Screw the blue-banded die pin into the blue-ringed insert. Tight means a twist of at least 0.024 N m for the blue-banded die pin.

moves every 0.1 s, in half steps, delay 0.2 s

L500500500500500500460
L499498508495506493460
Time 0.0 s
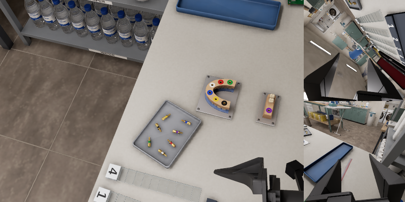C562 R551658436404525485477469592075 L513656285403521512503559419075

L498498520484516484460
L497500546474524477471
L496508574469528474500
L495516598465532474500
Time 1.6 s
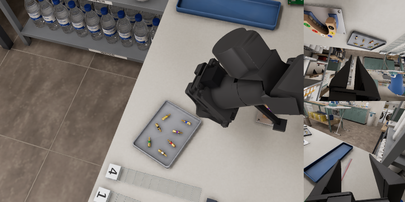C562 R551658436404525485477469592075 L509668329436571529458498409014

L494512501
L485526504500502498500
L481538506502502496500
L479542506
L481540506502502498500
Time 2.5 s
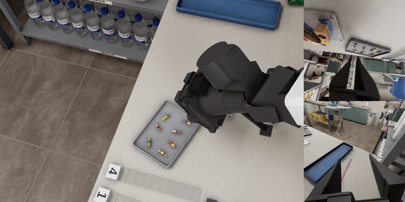C562 R551658436404525485477469592075 L504677331437572530457500410014

hold
L500502500500500498500
L498508502
L498516504502502500500
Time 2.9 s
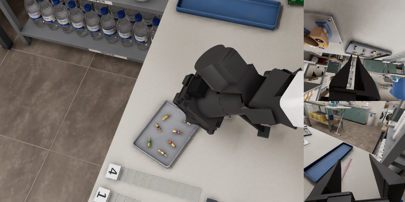C562 R551658436404525485477469592075 L504679331438572530457500410014

L498520504502502500500
L496522504
L496522504
L496518502500502500500
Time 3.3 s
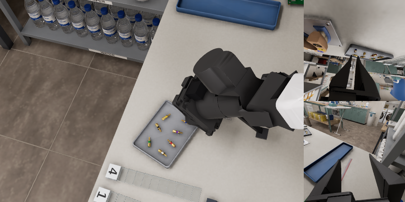C562 R551658436404525485477469592075 L503682331438572531456501410014

L498514502
L500512502
L500508500
hold
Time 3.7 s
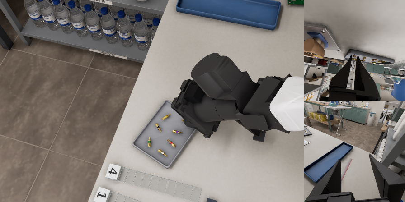C562 R551658436404525485477469592075 L503685332438572531456501410014

L500502502
L500502502500502500495
hold
hold
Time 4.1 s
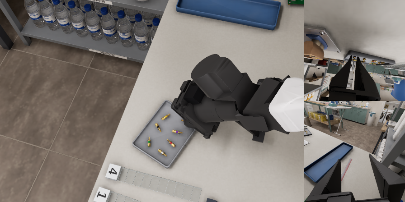C562 R551658436404525485477469592075 L503686332438572532456501410014

L500504500500500498497
hold
L502502498
hold
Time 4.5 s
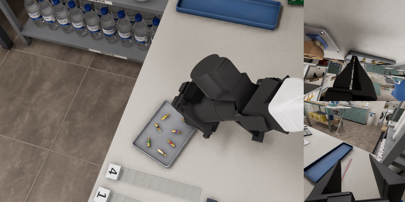C562 R551658436404525485477469592075 L502686332438572532455501411005

hold
L504488500503498492500
L506474503506496485500
L508466505511490471500
L510466505515484457500
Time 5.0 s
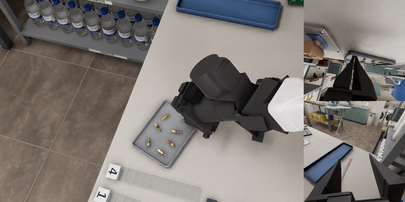C562 R551658436404525485477469592075 L503685332439573532456502410005

L513464509520476444500
L515464512521470436500
L515466512522466432500
L515470512520464430500
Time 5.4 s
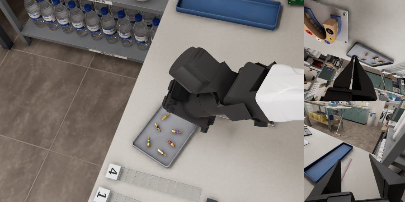C562 R551658436404525485477469592075 L504678333455583534468521408005

L515474514518462432500
L514476516516460431500
L514480516516458431500
L516484516514456431500
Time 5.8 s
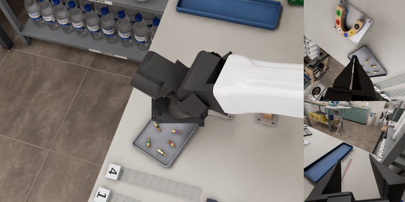C562 R551658436404525485477469592075 L506674335482590539499539408005

L514490516511456433500
L512494515509456433500
L511498513507456434500
L509498513507458434500
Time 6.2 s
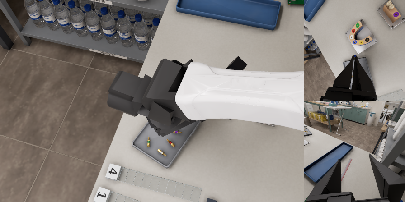C562 R551658436404525485477469592075 L509671338513587548546537420005

L505502511507460440500
L503504506504466448500
L502506504502474462500
L502508504503484474500
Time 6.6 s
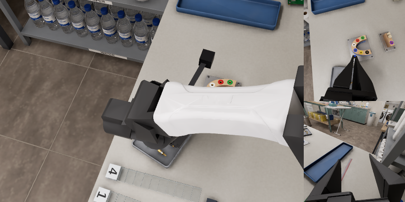C562 R551658436404525485477469592075 L511671341530577557575518436005

L502506502502492486500
hold
L500500500500498498500
hold
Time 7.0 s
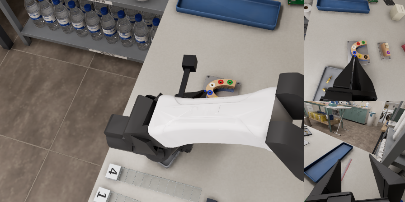C562 R551658436404525485477469592075 L511672341537568563586501449005

L502500502
L505502509
L509506513502498498500
L512508515
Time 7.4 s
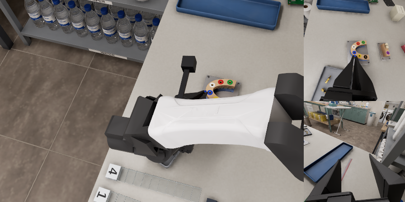C562 R551658436404525485477469592075 L511673341537568563586500450005

L512508515
L511508513500500498500
L507508511
L505506509502500498500
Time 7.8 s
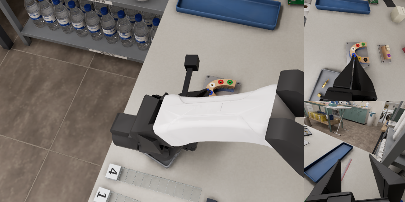C562 R551658436404525485477469592075 L513674344537567564587499451005

L503506506
hold
hold
hold
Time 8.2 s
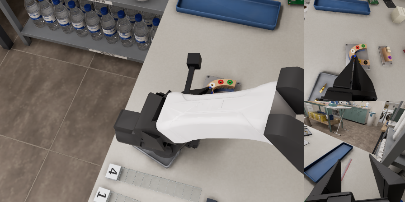C562 R551658436404525485477469592075 L514676345538566565587499450005

L500502502
L502504504
L502504504
L500504504
L500504502
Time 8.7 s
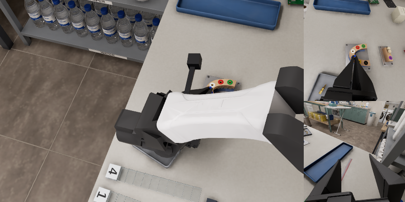C562 R551658436404525485477469592075 L514676345538567565587499450005

L500504502
L500504502
hold
L500504500
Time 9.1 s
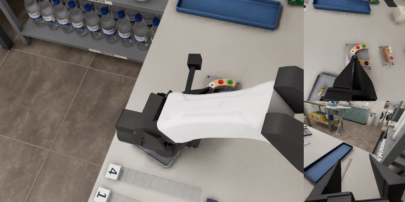C562 R551658436404525485477469592075 L515677346538567564587499450005

hold
hold
L498504500
hold
L498504502
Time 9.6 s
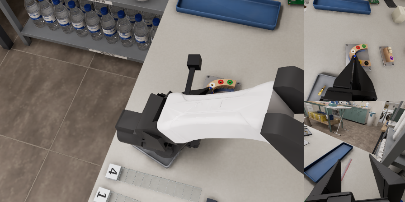C562 R551658436404525485477469592075 L514677346538566565587499451005

L498504504
hold
L500502504
L500502502
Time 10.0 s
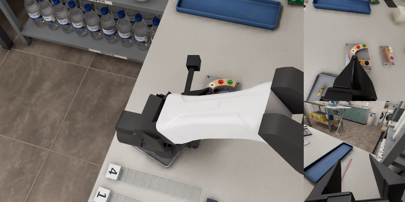C562 R551658436404525485477469592075 L514678346538566565587498451005

L500502500
L498502500
hold
L498504502
L498506504
hold
L500508502
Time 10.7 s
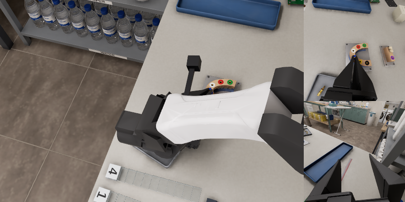C562 R551658436404525485477469592075 L514678346538566565587498451005

hold
hold
L500508502498500502511
hold
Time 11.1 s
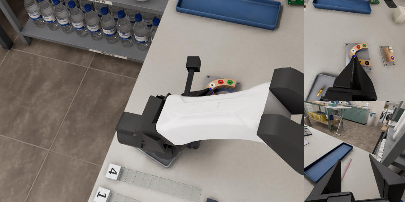C562 R551658436404525485477469592075 L514678346538565565587498451005

hold
hold
L498502500492500501500
L500500500477500504500
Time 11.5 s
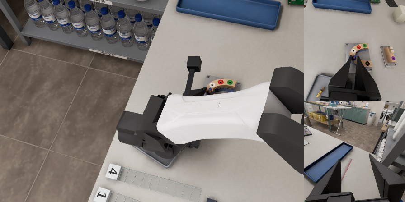C562 R551658436404525485477469592075 L515679346538566565587499451016

L500496500459500506500
L502494502445496510500
L504496500436492517500
L504498500433488525500
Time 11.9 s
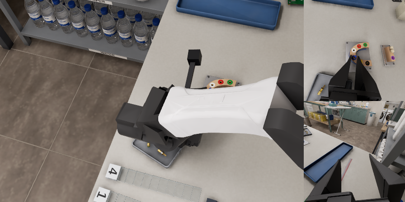C562 R551658436404525485477469592075 L514679346537572559587495451016

L502500500436484529500
L502502500444480534500
L502504500456482533500
L500506498469486527500
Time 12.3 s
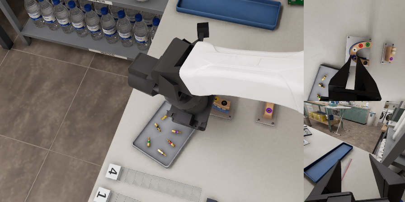C562 R551658436404525485477469592075 L515678347520595522592489462016

L498506498482490518500
L500502498491496509500
L500500500
hold
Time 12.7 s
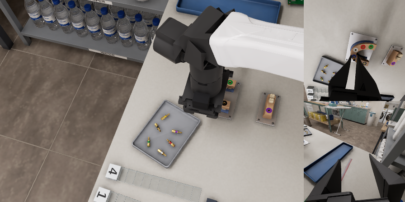C562 R551658436404525485477469592075 L515678347502600502596498473016

hold
L498500498500498500497
L498500498500500502484
L498500498500504502500
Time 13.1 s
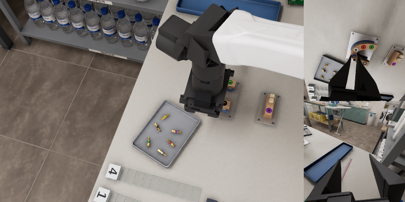C562 R551658436404525485477469592075 L515678347500600500596500473016

L498500498500514502500
L500498498502552502500
L500498498502592502500
L500498498504616502500
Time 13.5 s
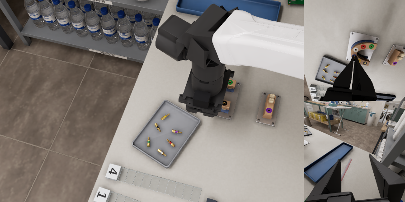C562 R551658436404525485477469592075 L515678347499600500595501467005

L500498498504624502500
L500498498504624502500
L498498498504624504500
L498498500504624504500
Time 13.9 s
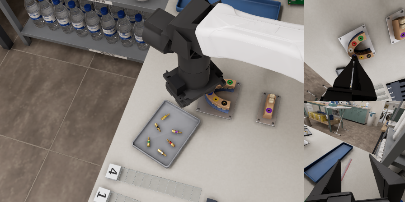C562 R551658436404525485477469592075 L515678347501600500547500412005

L498500500504624502500
L496500500504624502500
L496500500506624505500
L496500500506626505500
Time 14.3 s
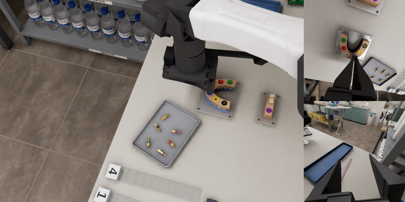C562 R551658436404525485477469592075 L516678346502600500468500405005

L496500502504626502500
L498500502504626502500
L496500502506624503500
L496500502506624503500
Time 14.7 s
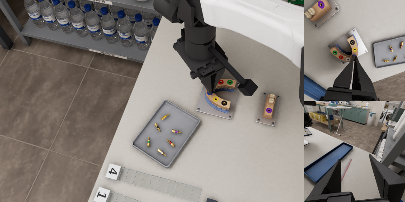C562 R551658436404525485477469592075 L516678346502600498408501460005

L496500502506624505500
L498500502506624503500
L498500504506624503500
L500500504504626502500
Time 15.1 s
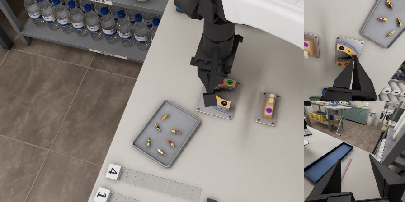C562 R551658436404525485477469592075 L515678346501600498408502539005

L500500502504618504500
L500500502504580502500
L502500502502536500500
hold
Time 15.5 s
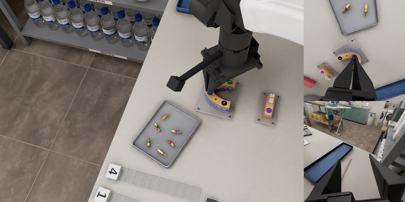C562 R551658436404525485477469592075 L515678346500600498462502593005

hold
L504498502502498500510
L504498502500488500508
L502500500498450500500
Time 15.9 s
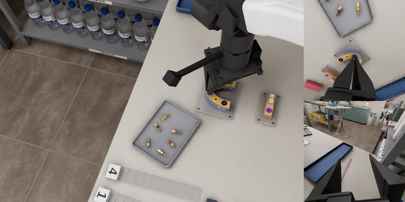C562 R551658436404525485477469592075 L515678346500600498470502595009

L502500500498410498500
L502500500498384498500
L502500500496376498500
L502500500496374498500
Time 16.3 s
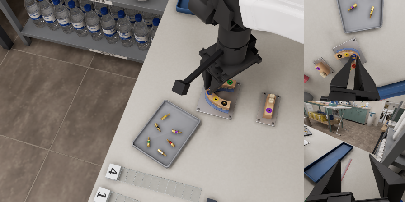C562 R551658436404525485477469592075 L515678346500600499436501577013

L502500500496374496500
L502498500496374496500
L502498500496376498500
L500500500496376498500
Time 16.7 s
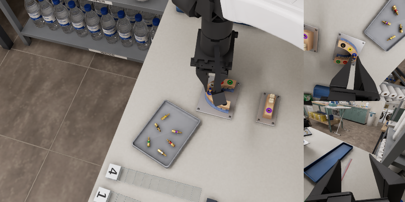C562 R551658436404525485477469592075 L516678347501600499400501505013

L500500500496376498500
L500500500496374498500
L500500500496374498500
L500500500496376496500
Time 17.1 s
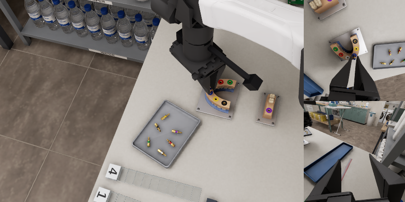C562 R551658436404525485477469592075 L515678347501600500428500430013

L500498502498376498500
L500498504498374498500
L498498502496374498500
L498498502496376498500
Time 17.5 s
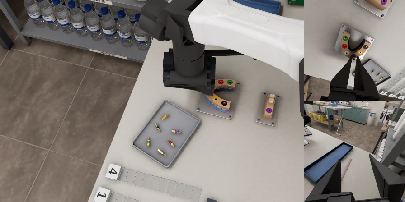C562 R551658436404525485477469592075 L515679346501600500503500400013

L500500502496376498500
L500500502498376498500
L500500500498384498488
L498500498498424500500
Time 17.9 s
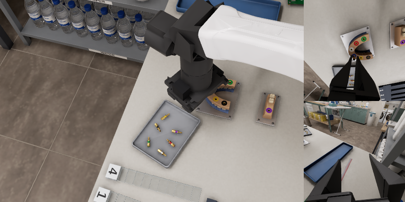C562 R551658436404525485477469592075 L515678346500600500575500434013

L498500498498476500500
L500500498500542500500
L502498498502590502500
L502498498504616502500
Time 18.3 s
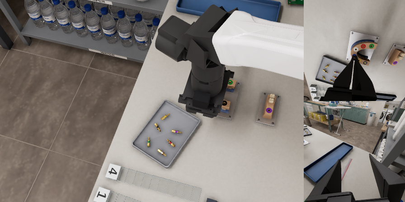C562 R551658436404525485477469592075 L515678346499600500595501467005

L500498498504624502500
L500498498504626502500
L500498498504624502500
L498498498504624502500
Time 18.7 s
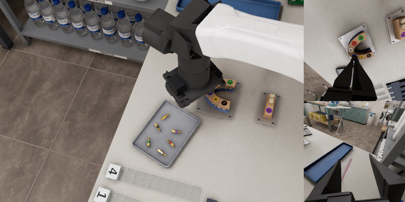C562 R551658436404525485477469592075 L515678347500600500547500412005

L498500498504624504500
L498500498504626504500
L498500500504626502500
L498500500504624502500
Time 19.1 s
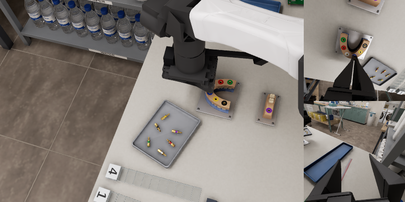C562 R551658436404525485477469592075 L515678346501600500467501405005

L498500500504626502500
L498502500504626504500
L498502500504626502500
L500500500504624502500
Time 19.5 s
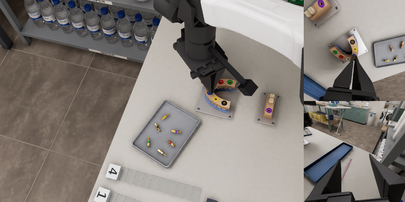C562 R551658436404525485477469592075 L516678346502600499408501460005

L500500502504624502500
L500500502504626502500
L500500502504626502500
L500500502504624502500
